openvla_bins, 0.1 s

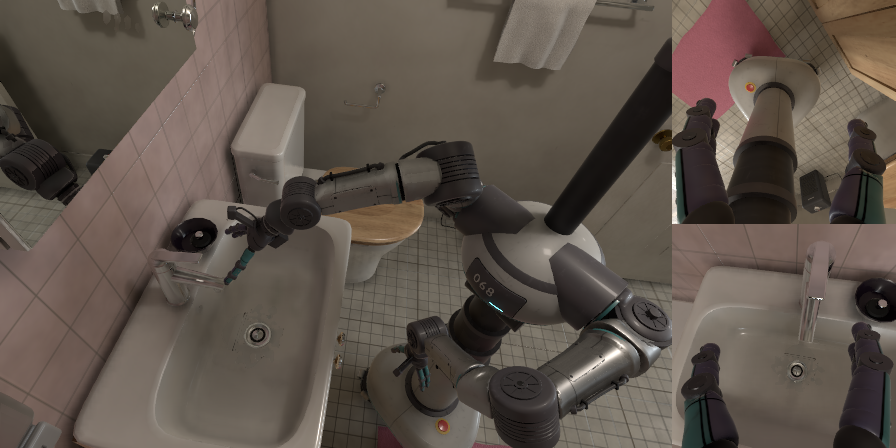R -180 52 659, -74 49 46, -10 -76 64, 83, tips 0 -50 96, 8 49 97, -8 49 97. L 164 322 865, -6 65 76, -60 -63 49, 83, tips 0 50 96, 8 -49 97, -8 -49 97. Camera 1610, 6 -65 -76

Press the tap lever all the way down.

done
